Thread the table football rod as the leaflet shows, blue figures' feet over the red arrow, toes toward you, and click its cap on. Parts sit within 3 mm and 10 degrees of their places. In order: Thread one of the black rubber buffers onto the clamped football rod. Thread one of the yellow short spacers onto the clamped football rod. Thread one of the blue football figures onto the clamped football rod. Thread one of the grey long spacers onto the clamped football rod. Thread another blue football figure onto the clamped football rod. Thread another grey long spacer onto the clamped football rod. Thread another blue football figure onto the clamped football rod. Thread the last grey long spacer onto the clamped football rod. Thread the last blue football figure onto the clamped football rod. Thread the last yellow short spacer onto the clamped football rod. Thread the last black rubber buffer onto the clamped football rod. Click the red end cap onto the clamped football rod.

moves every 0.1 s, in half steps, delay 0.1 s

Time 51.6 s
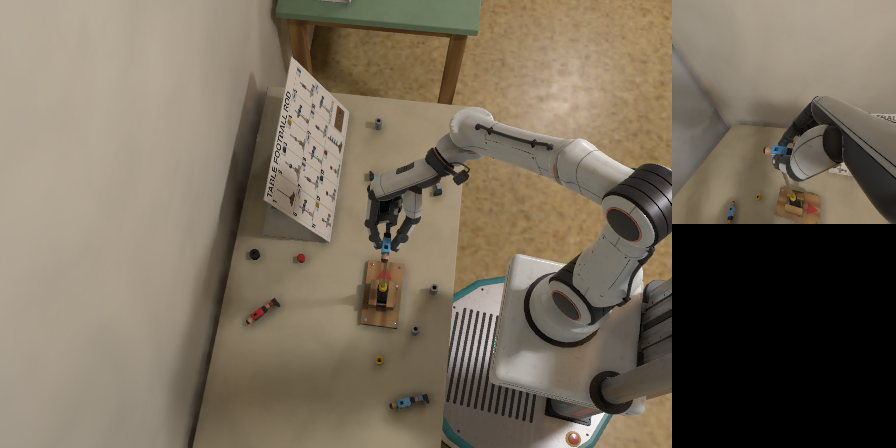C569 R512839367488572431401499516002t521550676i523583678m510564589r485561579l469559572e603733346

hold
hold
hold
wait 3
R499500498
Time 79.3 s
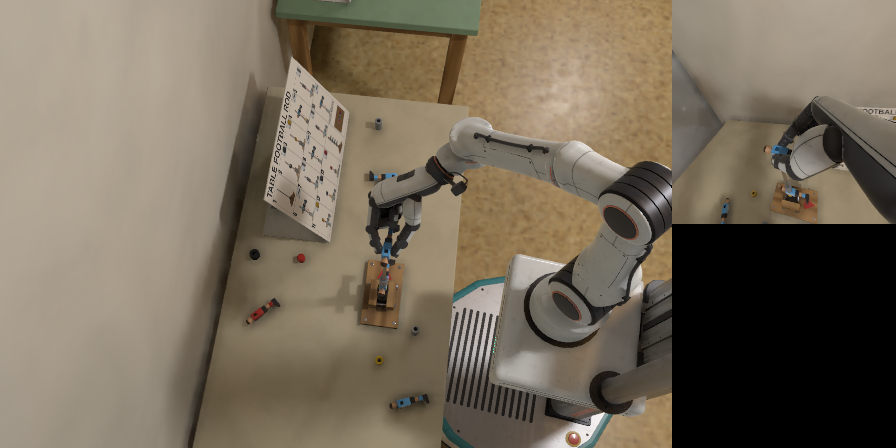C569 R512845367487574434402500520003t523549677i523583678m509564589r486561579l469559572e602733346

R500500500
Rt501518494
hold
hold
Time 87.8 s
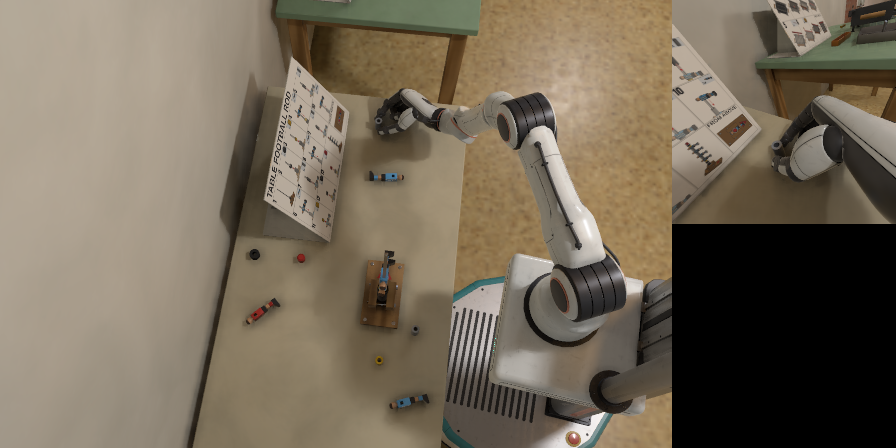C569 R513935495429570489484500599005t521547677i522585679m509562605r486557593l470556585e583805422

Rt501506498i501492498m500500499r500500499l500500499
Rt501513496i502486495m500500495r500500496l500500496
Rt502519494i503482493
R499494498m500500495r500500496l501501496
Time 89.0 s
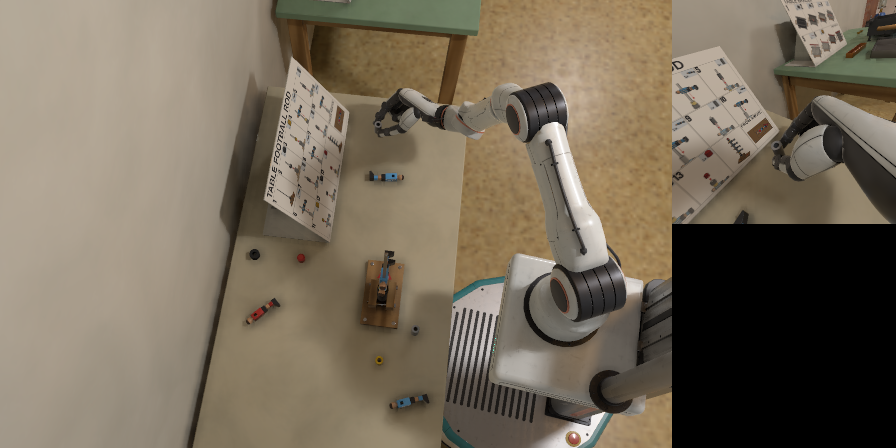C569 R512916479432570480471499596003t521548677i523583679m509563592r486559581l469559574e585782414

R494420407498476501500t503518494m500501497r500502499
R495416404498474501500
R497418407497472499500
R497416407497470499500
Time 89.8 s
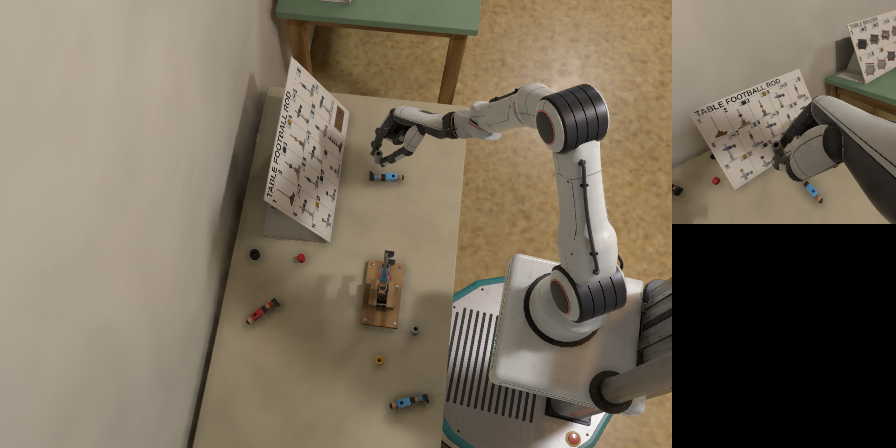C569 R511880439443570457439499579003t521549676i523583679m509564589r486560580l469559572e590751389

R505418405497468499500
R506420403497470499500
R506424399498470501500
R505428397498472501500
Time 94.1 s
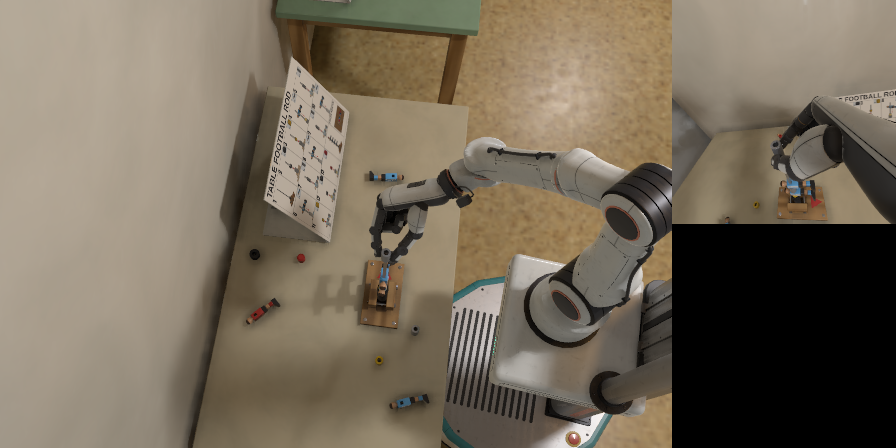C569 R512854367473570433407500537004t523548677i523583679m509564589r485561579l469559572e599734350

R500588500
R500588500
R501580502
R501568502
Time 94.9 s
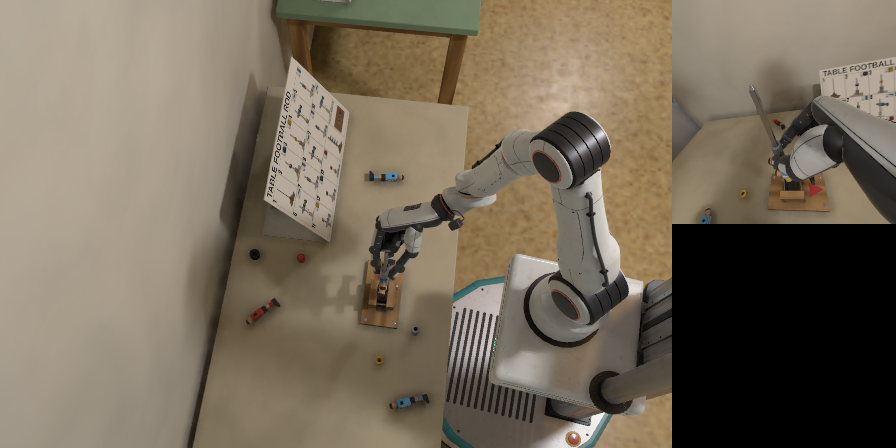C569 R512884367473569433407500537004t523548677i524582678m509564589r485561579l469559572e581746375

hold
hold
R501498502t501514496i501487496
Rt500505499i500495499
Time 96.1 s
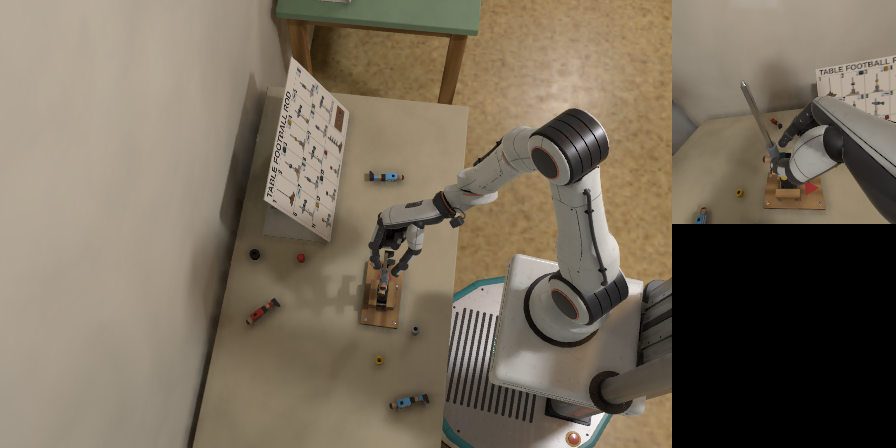C569 R514883371472570434408500538017t522539676i523592678m509562591r486560581l468558574e584745376

R469462553503520498500m500499510l502497505
R428452540505528497500m500501506r500500503l501498504
R398450514505530497500m500502505r500500503l501498504
R387452491508528497500m500500503r500500503
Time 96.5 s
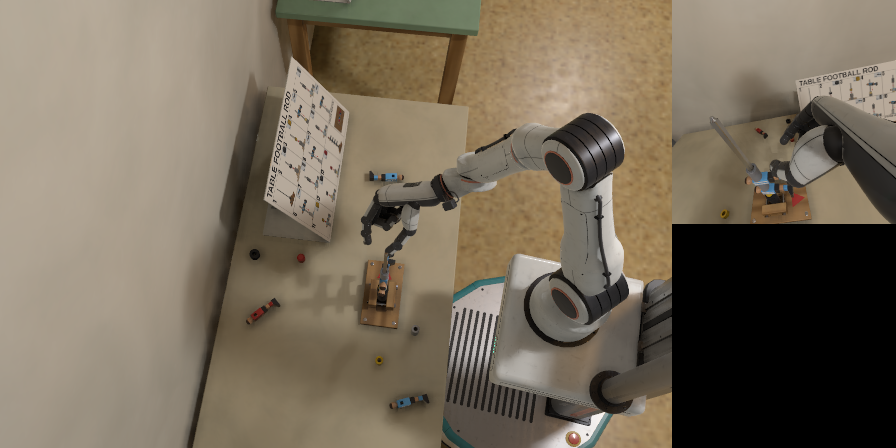C569 R503875383463572441415501553019t522538676i522595678m509562601r486558588l470555581e586740366

R386458469508526497500m499500503r500500503l501500502
R388462453508524497500m499500502r500500503l501501502
R398472439506522498500r500500503l500501502
R407478428506520498500m500500501
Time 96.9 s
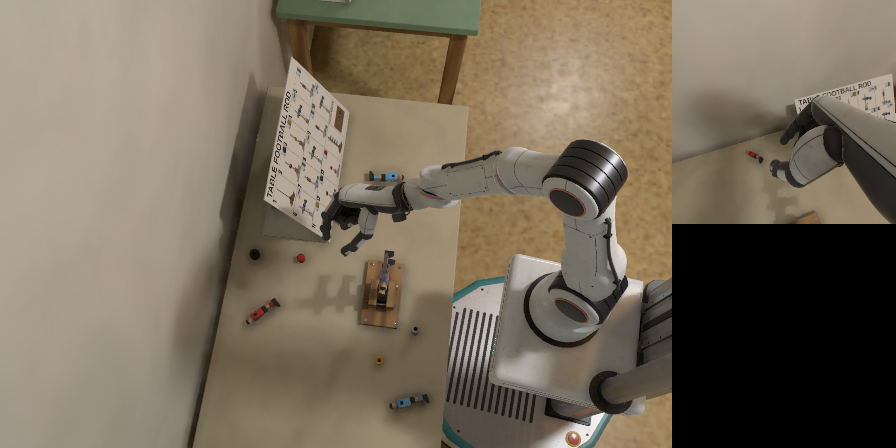C569 R478867377456576451426501568019t522538676i522595678m509562605r486558592l470555584e583738354

R429488425505516497500
R450496428505512497500
R470504436503508498500
R481506440503508498500
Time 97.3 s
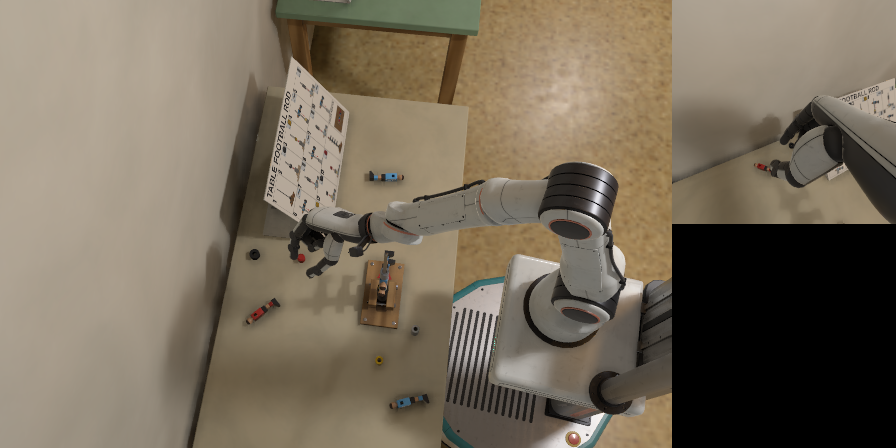C569 R463866363454579459434500575019t522538676i522595678m509562605r486557594l469555585e579738347

R487508446502508499500
R495512443502506499500
R504518439502506499500
R513522435503506498500
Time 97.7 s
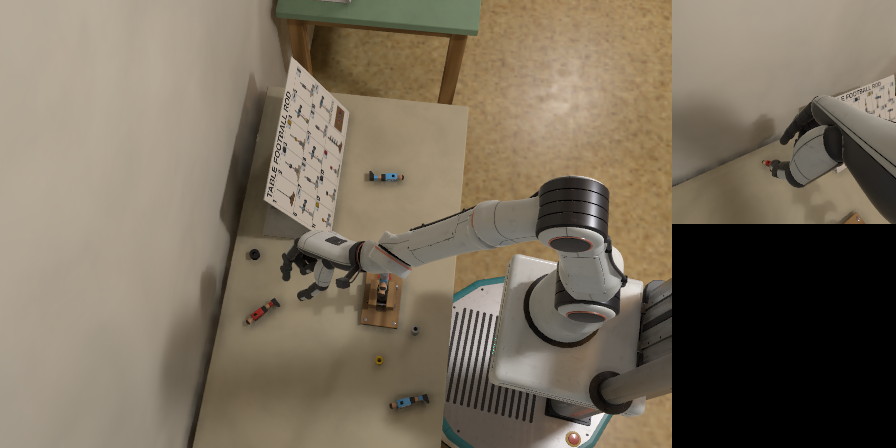C569 R461868350453580463438500578019t522538676i522595678m509562605r486557594l469555585e577738342

R527532426502508496500
R543542417501510497500
R562552414501510497500
R574558417502510496500
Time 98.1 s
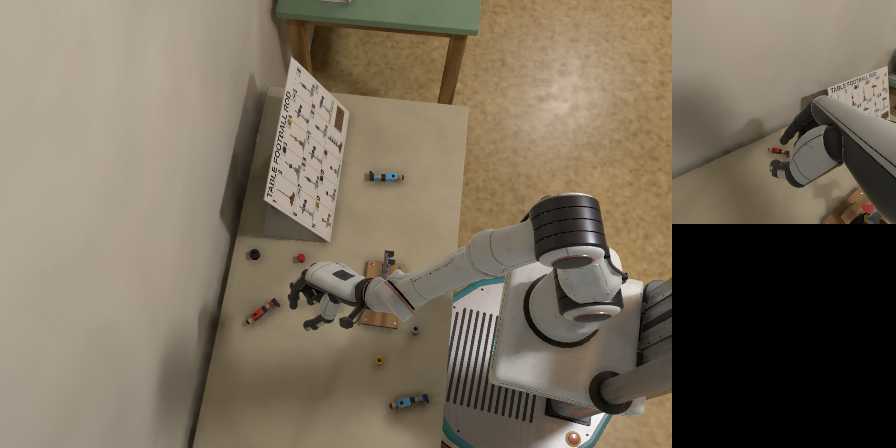C569 R468877334453582468443500582019t522538676i522595678m509562605r486557594l469555585e574740334

R582560424501510497500
R589562432501510497500
R592564439498512497500
R597566443498512497500
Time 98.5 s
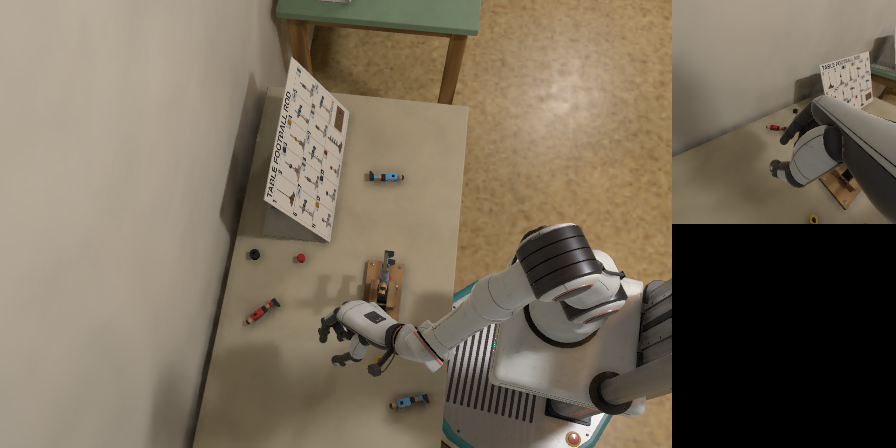C569 R486890318452584474451499587019t522538676i522595678m509561605r486557594l469555585e570744320

R599564449498512497500
R600564455498512497500
R603566458498514497500
R600566462498514497500
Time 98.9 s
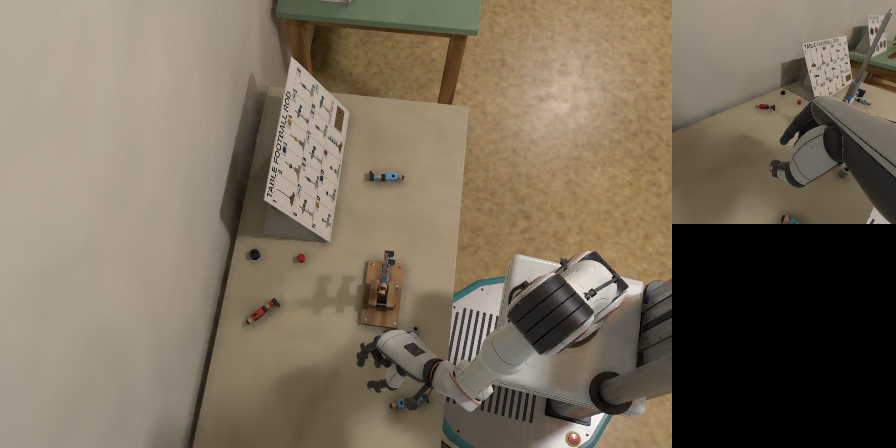C569 R507904307450584480460499592019t522538676i522595678m509561605r486557594l469555585e568752299

R597566467498516497500
R591562474498516497500
R574552481498516497500
R557544485497514495500
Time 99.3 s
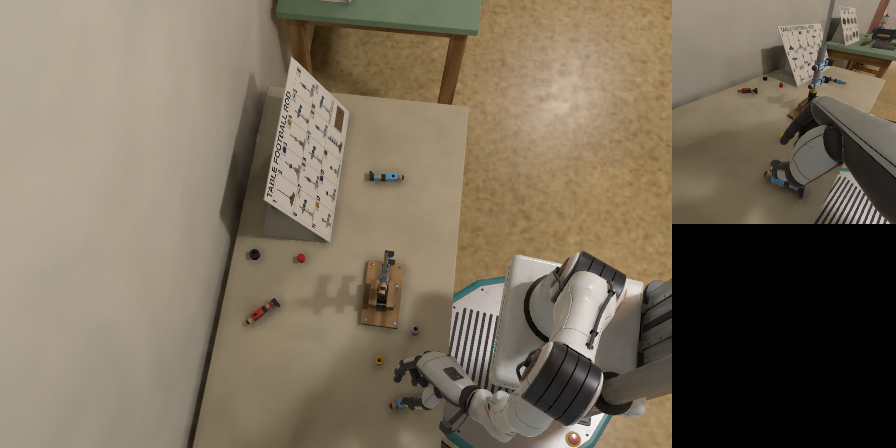C569 R527917301447584486472498596019t522538676i522595678m509561605r486557594l469555585e575765278

R540538487497514495500
R526530492498514497500
R511516495498508497500
hold
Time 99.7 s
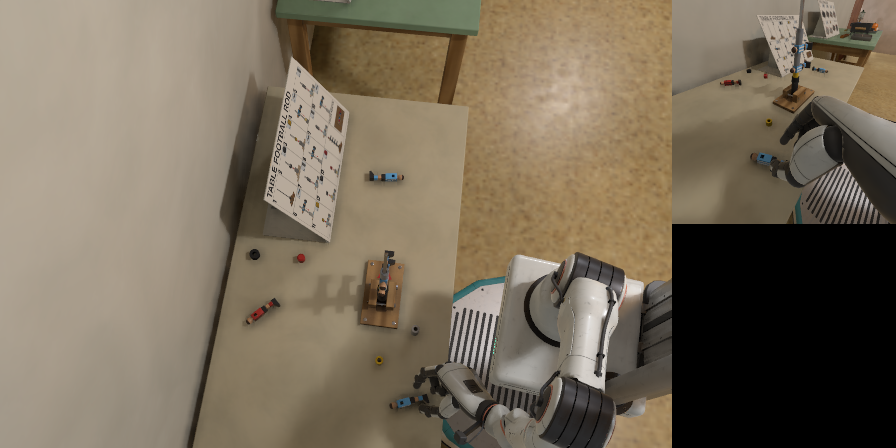C569 R535924299447584492482499598019t522538676i522595678m509561605r486557594l469555585e579770272

hold
hold
R487506499499498498500
R473514497499494498500
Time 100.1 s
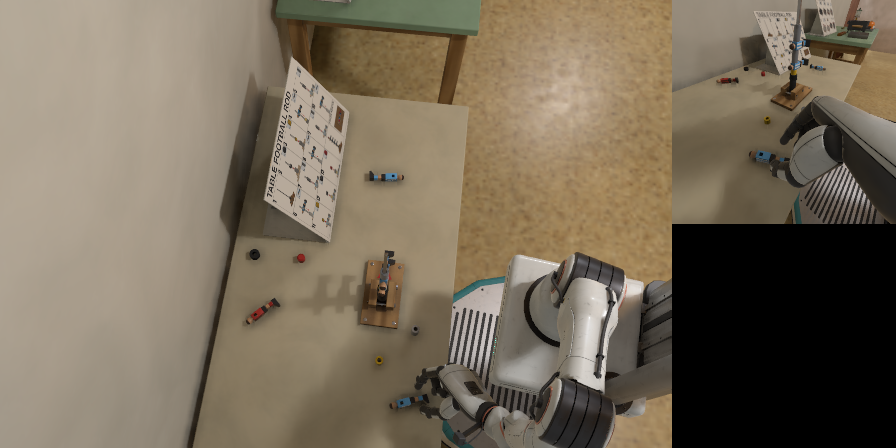C569 R535924299448585491482500598019t522538676i522595678m509561605r486557594l469555585e577770272

R463524496500492500500
R461528496498492501500
R468530496498494501500
R479530498
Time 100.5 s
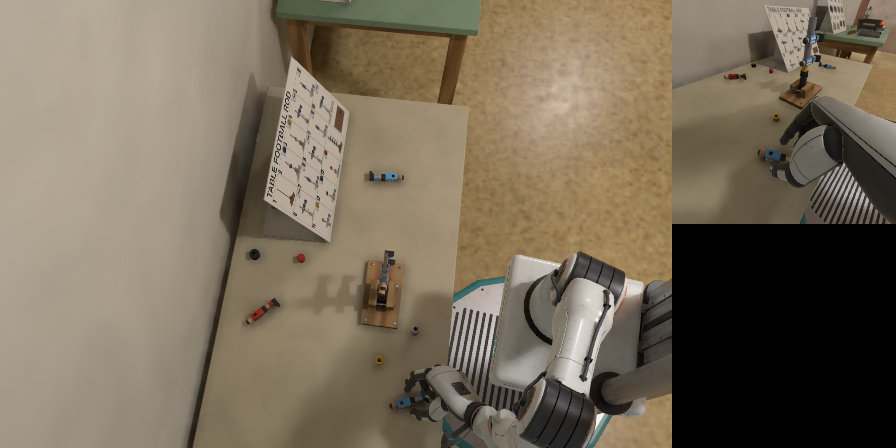C569 R527930297449585488477500597019t522538676i522595678m509562605r486557594l469555585e570776272

R489524498500498500500
R497516499
R500508500
hold
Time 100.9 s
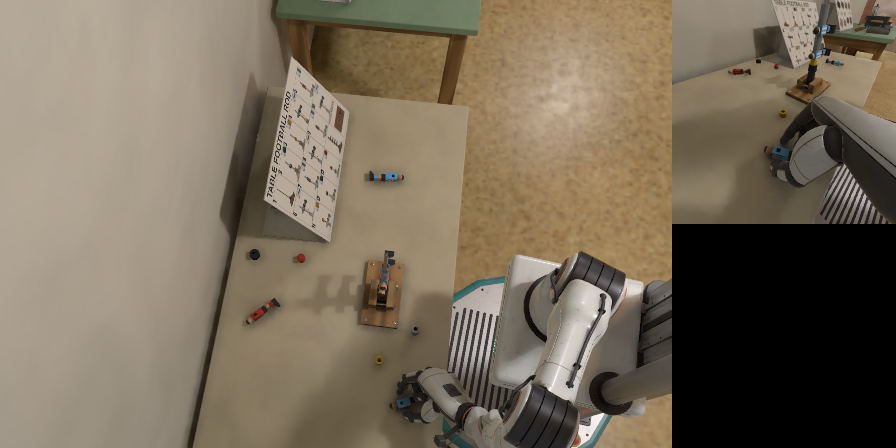C569 R525935297449585487476500597019t522538676i522595678m509562605r486557594l469555585e568780271

hold
hold
R499498503t500504500i500496500
R498498504
Rt500504500i500495500
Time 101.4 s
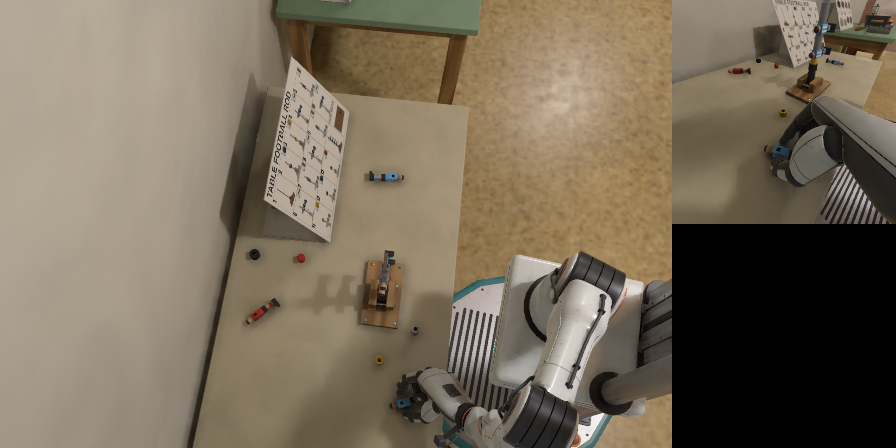C569 R524935297449585487476500597015t522541676i522592678m509562605r486557594l469555585e567780271

Rt500504500i500495500
R501500502i500495500
Rt499503500i500495500
Rt499504500i500495500
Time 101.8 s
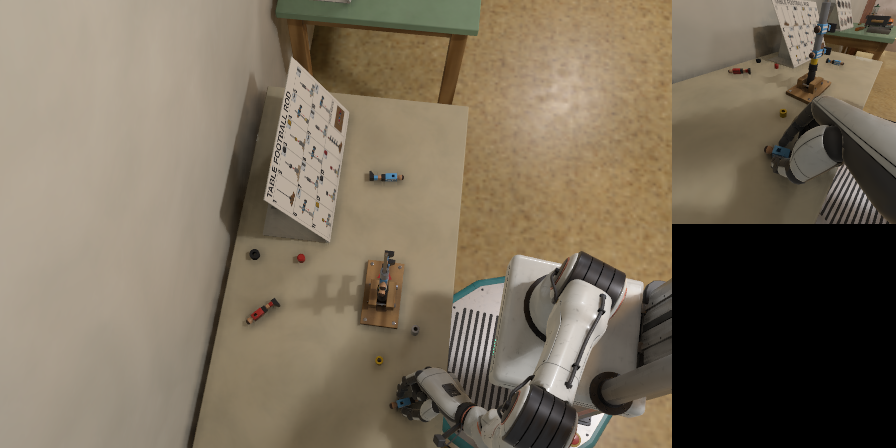C569 R524935297449585487476500597008t522544676i522587678m509562605r486557594l469555585e567780271

Ri500495500
Rt500504500i500495500
Rt500501500i500498500
Rt500507498i501493497m500500498r500500498l501501498
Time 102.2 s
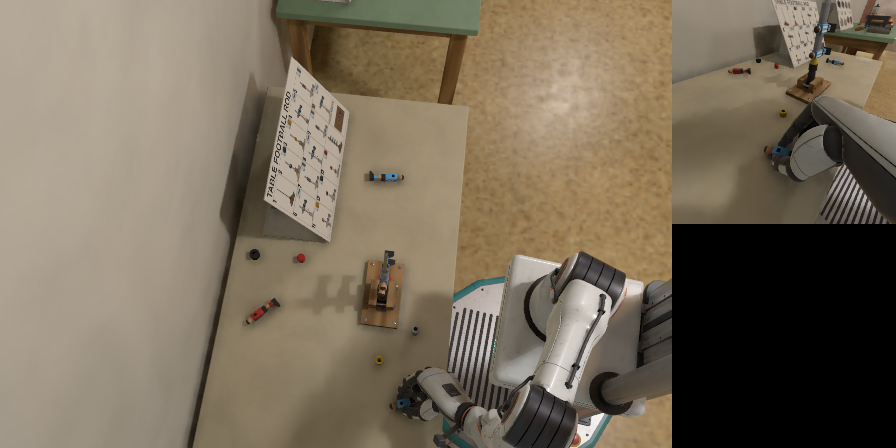C569 R524935297449585487476500597004t521547677i522583679m509562605r486557594l469555585e567780271

Rt501513496i502487495m500499495r500500496l501501496
R501496502t501515495i502486495r500500496
R499482503t501509498i501492498m500500495r500500496l501501496
R497468502500496500500t501506498i501494498m500500495r500500496l501501496
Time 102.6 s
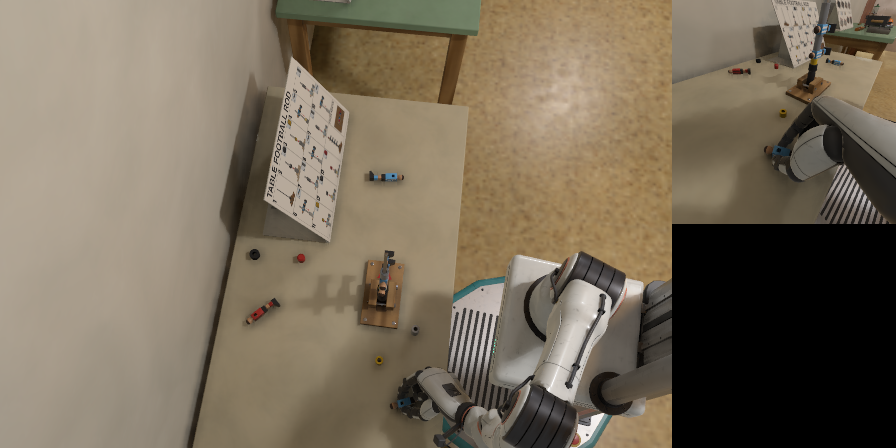C569 R524933297449585487476500597002t521548676i522582678m509561600r486558589l470556580e568778272

R478458503500486500500r500501496
R455448505498474501500m500500496r500501496l500501497
R429436513498466501500t501508498i501493498m500500496r500501496l500501497
R413426521501464502500m500500496r500501496l500501497
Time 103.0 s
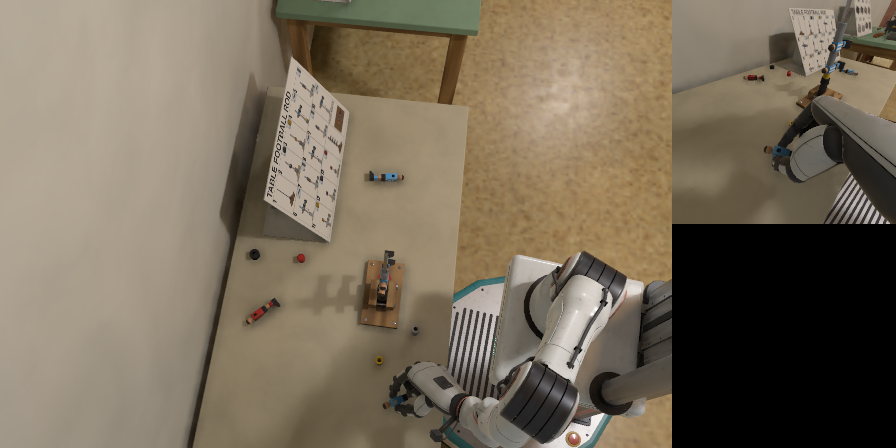C569 R515922298453585478459501591003t521547676i523582678m509562595r486558584l470558576e563767284

R408422532501464502500t501510497i501491497m500500496r500501496l500501497
R412422541499466503500t501512497i502489496m500501496
R418420547498470504500t501514496i502487495r499502498l500501498
R421416552499472503500t502517495i503485495m500502498
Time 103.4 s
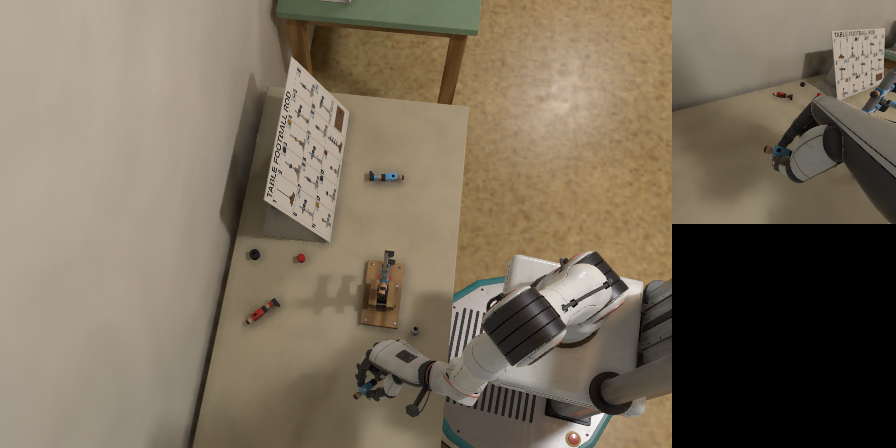C569 R496906305461585466437502577003t521548676i523582678m509563590r486559580l469559573e560752312

R430418558501472504500r499502499
R439422559501474504500m500501499
R449426560499476503500t502516495
R458432556498480501500
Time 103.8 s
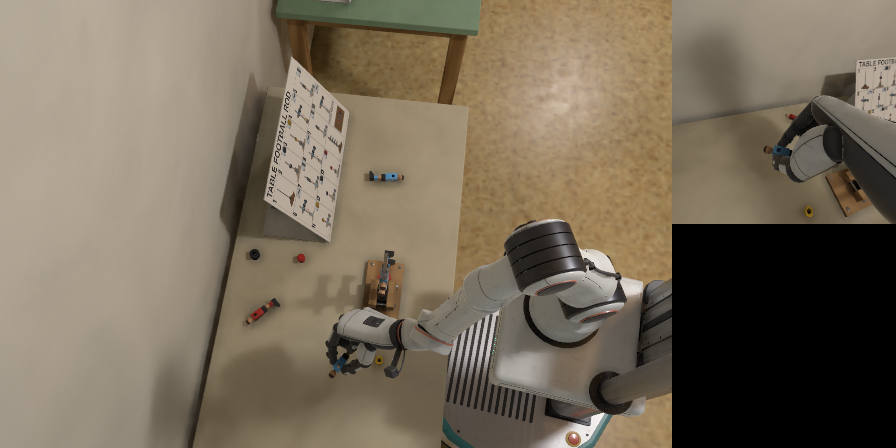C569 R483890316467585458422501563003t521549676i524582678m509564589r485561580l469560572e570742332

R469438553501482502500
R475446549501484502500
R481452542500486500500
R486458539500488500500
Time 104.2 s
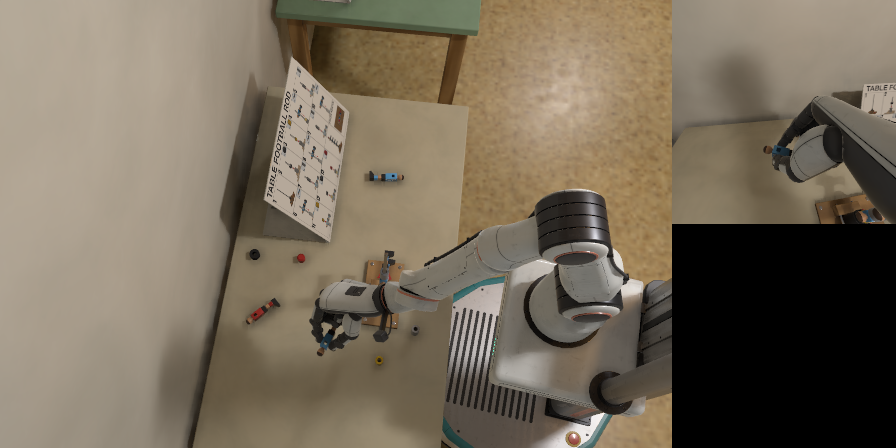C569 R477878327473585454415501552003t521549676i524582678m509564589r485561580l469560572e579738340

R489462537501490502500t502514496i501485495
R491462536501490502500t502508498i501491497m500500499r500501499
R495462535500490500500t502507498i501492497
R496462537500490500500t501506499i501493498
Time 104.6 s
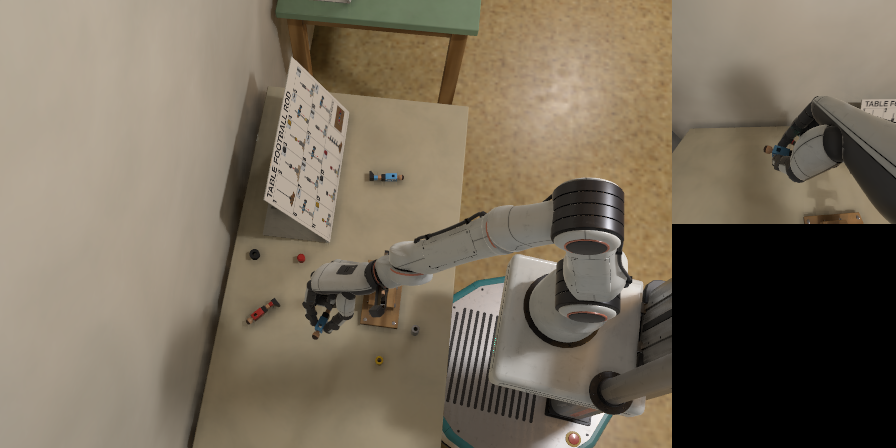C569 R475870334476585453411500545004t522548676i523582678m509564589r486561579l469560572e584736343

R497460538500488500500
R500458542500488500500
R507452549500486500500t501508498
R513444557500484500500t501507498m500500501
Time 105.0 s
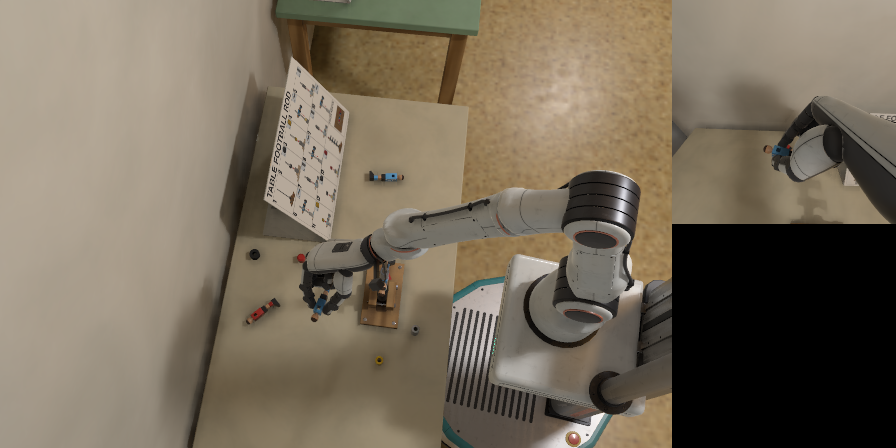C569 R475861343480585451407500537004t522548677i523582678m509564588r486562579l469560572e589735345

R526434570500482500500t501508498
R544428579499480498500t501509497i501491497
R565428577501480497500t501511497i502489497
R582436570501482497500t501513496i502487496
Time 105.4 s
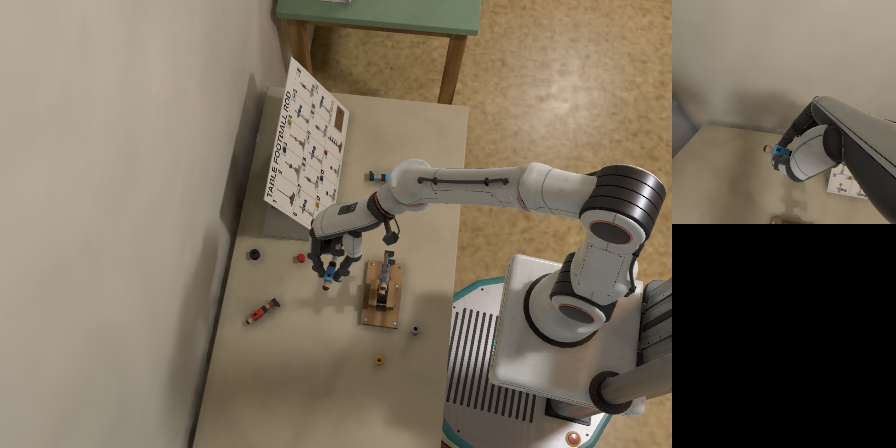C569 R485845359487585449403500524004t522548676i522582678m509564589r486562579l469560572e598733345

R591450554501484497500t501514496i502485495
R595464539499486498500t502516495i503484494
R585480521499490498500i503484494
R573494508501492497500t502517495i503483494
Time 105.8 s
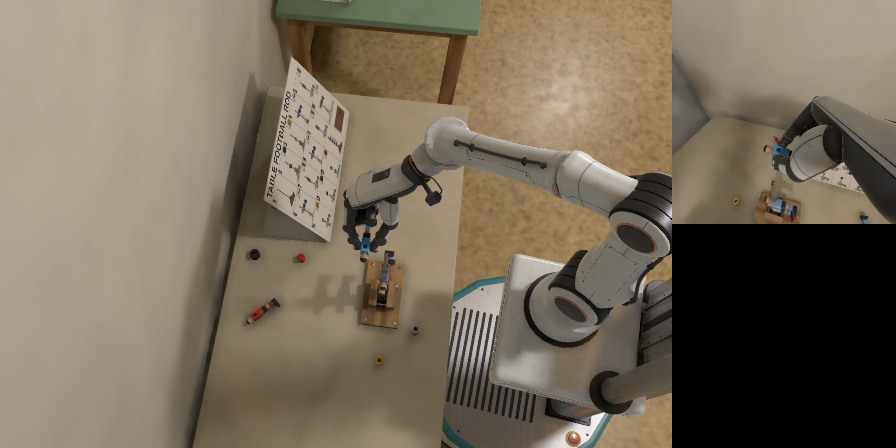C569 R505837368490585448401499517003t522548676i523582678m509564589r486562579l469560572e608733339

R547506497501492497500
R520518491
R505518489
Rt501512497i501489497
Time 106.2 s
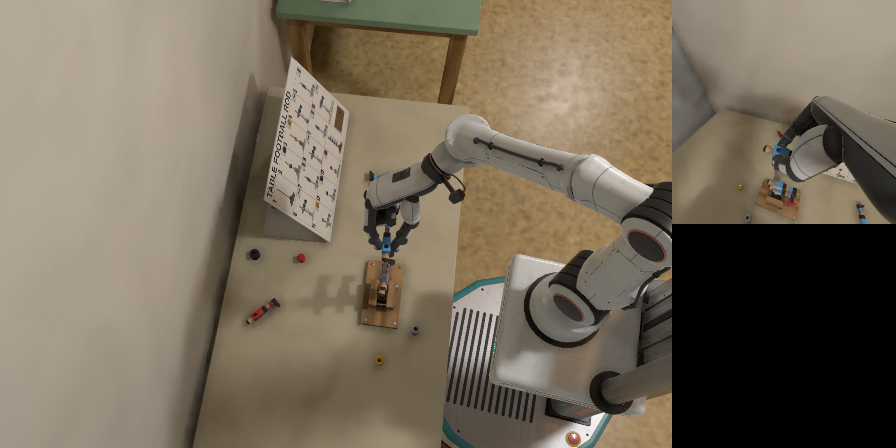C569 R511840367493585448401500514003t522548676i523582678m509564589r486562579l469560572e609733337

Rt501510497i501490497
Rt501507498i501492498m500500499
R500500500
R500500500500502500500
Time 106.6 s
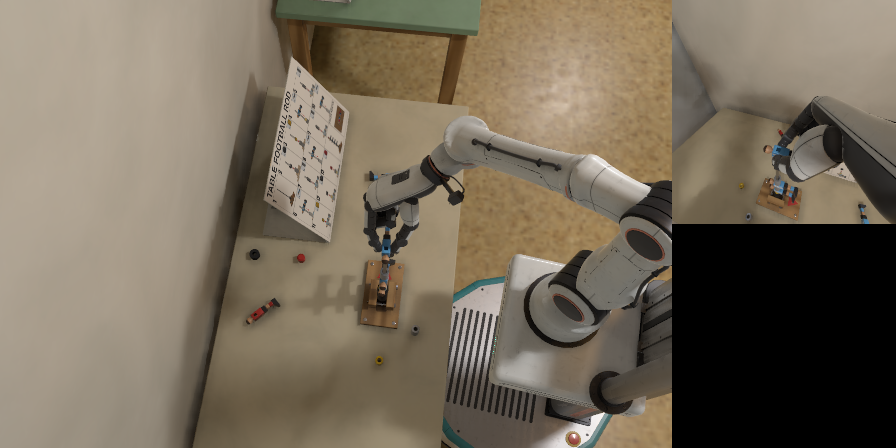C569 R511840367493585448401500513004t522548676i523583678m509564588r486562579l469560572e609733338

R500502500500506500500
R502504499500508500500
R502508499
R502508499
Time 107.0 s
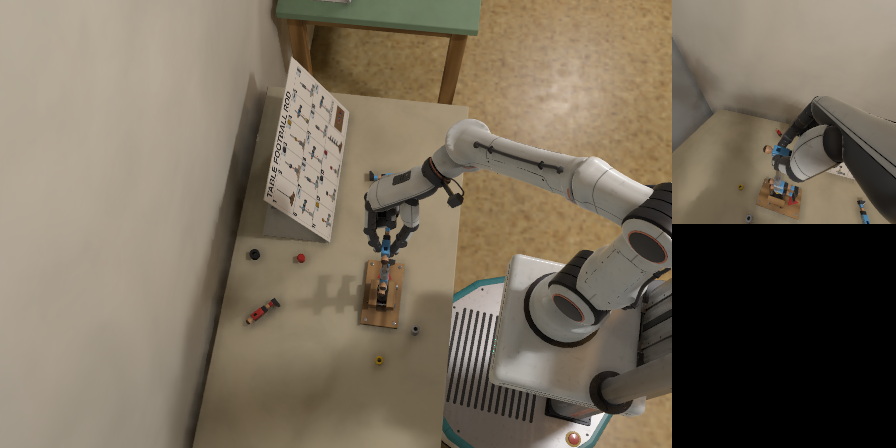C569 R511841367491585448402500517004t522548676i523582678m509564588r486562579l469560572e610733337

R500508500
R501508502
R501508502
R500508500
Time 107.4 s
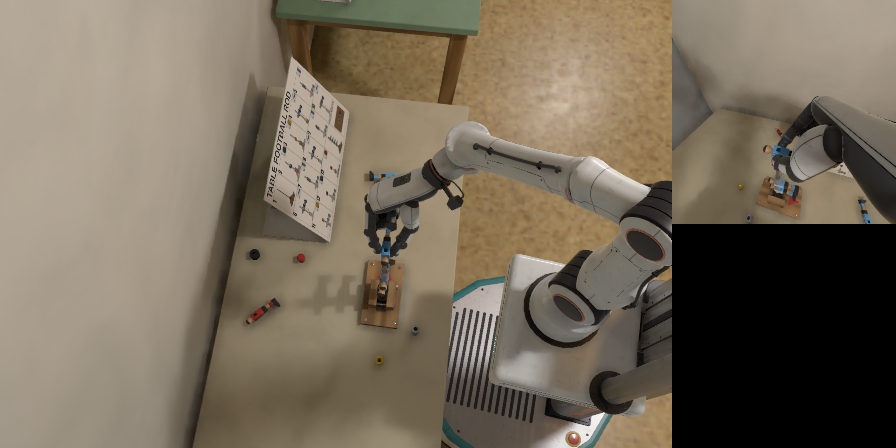C569 R511843367491585448402500517004t522548676i523582678m509564588r486562579l469560572e609733338

R500510500
R500510500t501509498m500500501
R500508500t501508498i501493498
R500506500t501509498i501492498
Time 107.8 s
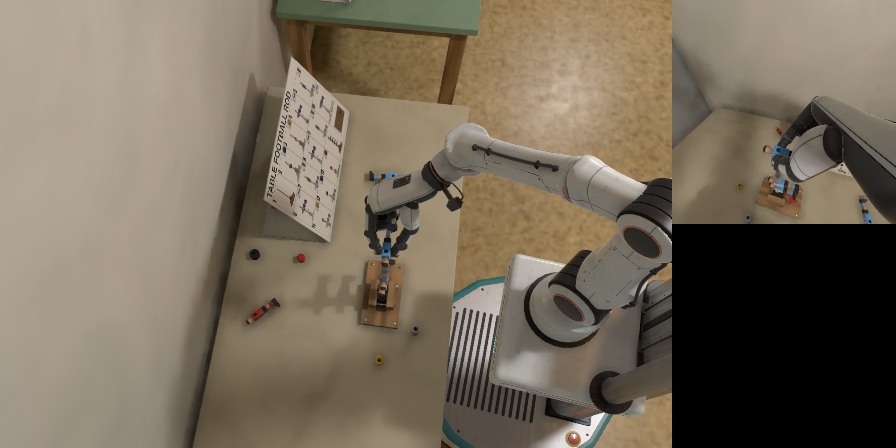C569 R511845367491585448402501517004t522547676i523582678m509564589r486562579l469560572e608733339

Rt501511497i501490497
Rt501513497i502489496
Rt501515496i502487495
Rt501512497i502490497
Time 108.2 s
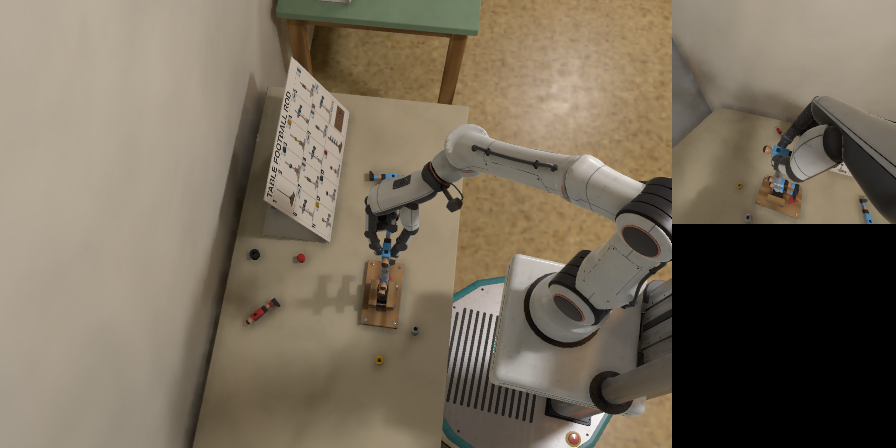C569 R511845367491585448402500517004t522547677i523581678m509564589r486562579l469560572e608733339

R500510500t501510498i501493498m500500499
R502524499t501509498i501494498
R502546499t501510497i501492497
R500562500t501509498i501493498
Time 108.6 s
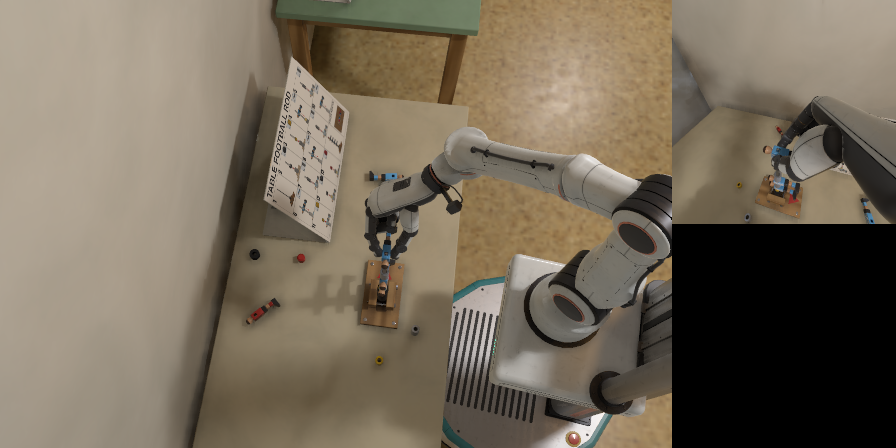C569 R511851367491585448402501517004t522548677i523582678m509564588r486562579l469560572e605733342

R500574500t501510497i501491497m500500501
R500578500t501512497i501489497
R500574500t501514496i501488496
R502560499t501516495i502486495
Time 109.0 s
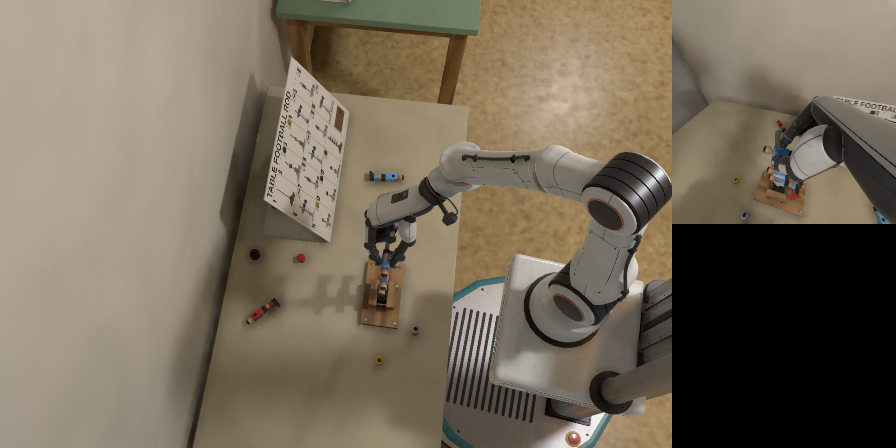C569 R511867366492585447401501517004t522547677i523581678m510564589r486562579l469560572e595735353

R503544501t502518495i503485495
R503530501t502518494i503484494
R500516500
R500506500t502515495i502486495
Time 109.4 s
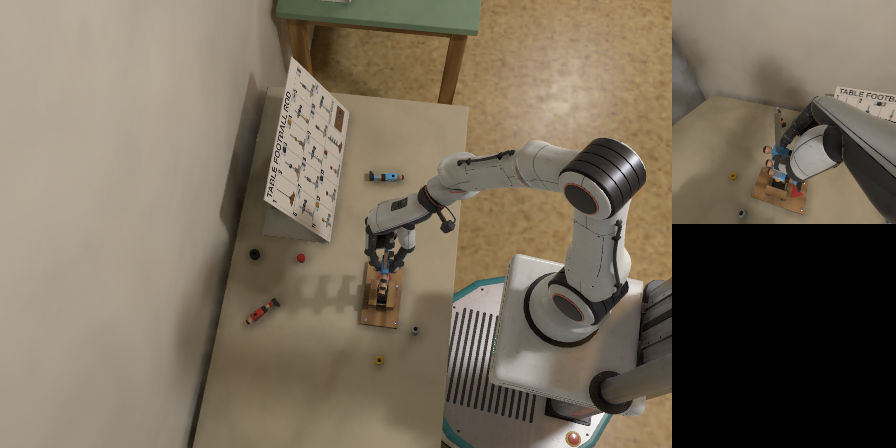C569 R512875366491585448401501517003t522548676i523581678m510564589r486562579l469560572e590737358

Rt501509497i501492497m500500499
Rt501508498i500494498
hold
Rt500504499i500497499m500500501
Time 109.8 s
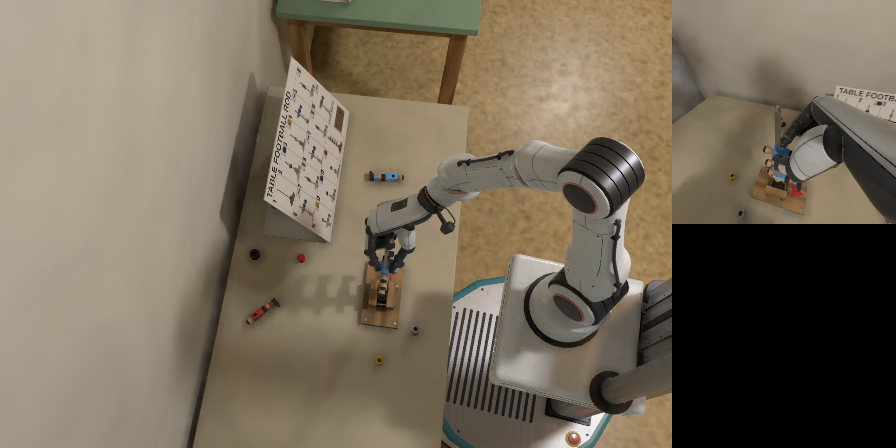C569 R512875366491585448402501517004t522547676i523582678m510564588r486562579l469560572e590737358

R501500502t500501500i501500500m500500501
Rt500499500i500501500
R501500502t500499500i500501500
R502498503t500498500i500502500
R502498503t500497500i500503500
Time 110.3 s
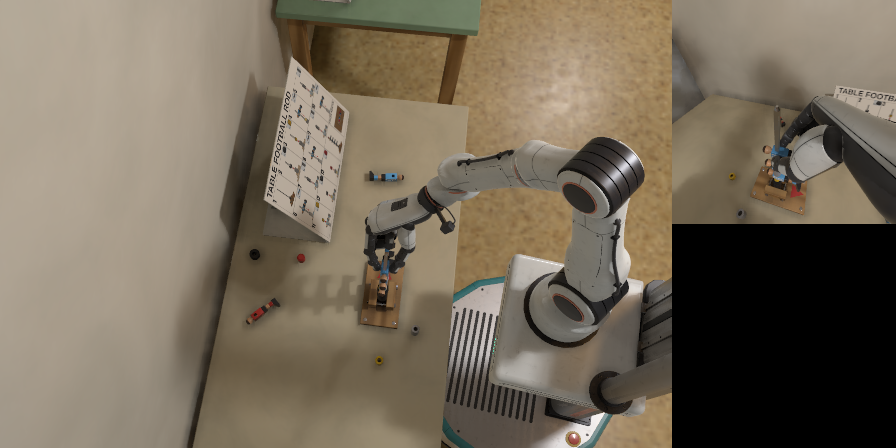C569 R512875367491585448402501517007t522545677i523584678m510564589r486562579l469560572e590737358

R502492506t500491500i499511500m500501504r500499502l500499502
R502482511t500493500m499498509r500497509l501497508
R502472528500504500500m500495509r500498506l501498505
R500464549498508501500t499499500m499498509r500498509l501498508
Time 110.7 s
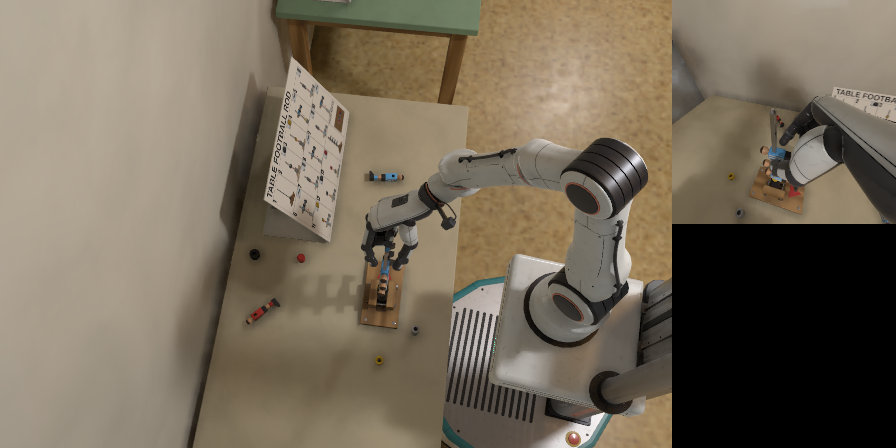C569 R512872370491585448402500519019t522538677i522594678m509562597r486559586l469557578e592736357

R473458545498518501500i499501500m500502505r500498507l501499506
R433456527497530499500m499502505
R406458497497534499500r500500503
R394466473498534501500r500500501l500500501
